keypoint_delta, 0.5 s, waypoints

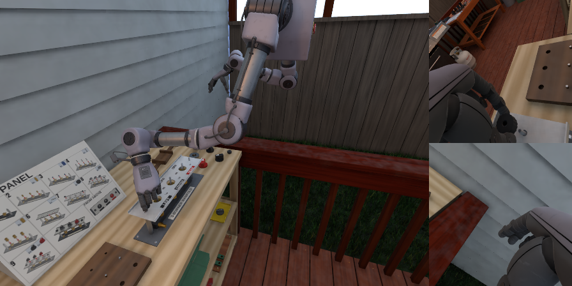R 10 400 1366, 0 100 0, -93 0 36, 96, tips 15 -12 123, 26 105 124, 5 106 125, -16 106 122, -40 102 103. L -250 535 550, 0 100 0, -39 0 92, 10, tips 16 -29 124, 22 -63 125, 5 -45 63, -12 -43 56, -28 -41 51. Base. Camera 686, -2 49 87, 100 4 0

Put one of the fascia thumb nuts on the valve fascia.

R500500500501499500501500500t500500500 L498502500504500490496500510t502489497i499511497m500501501r500501500l500500500 B500500500
